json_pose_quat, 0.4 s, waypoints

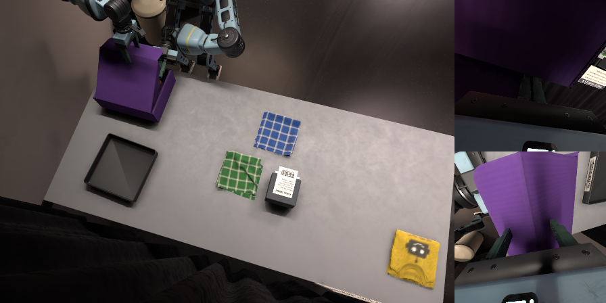R 533 7 1027, 19 1 -98, 98 1 19, 79. L 561 112 938, 100 10 0, -9 98 -15, 2. Base. Camera 1167 643 2142, -28 -12 -95, -28 96 -4
{"right": {"position": [0.533, 0.007, 1.027], "rotation": [0.066, 0.700, 0.708, 0.072], "gripper": 0.079}, "left": {"position": [0.561, 0.112, 0.938], "rotation": [0.708, -0.085, 0.701, -0.018], "gripper": 0.002}, "base": [0.000, 0.000, 0.000]}

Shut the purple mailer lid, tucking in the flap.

{"right": {"position": [0.538, 0.007, 1.013], "rotation": [0.057, 0.702, 0.708, 0.058], "gripper": 0.083}, "left": {"position": [0.562, 0.113, 0.939], "rotation": [0.700, -0.088, 0.708, -0.015], "gripper": 0.001}}
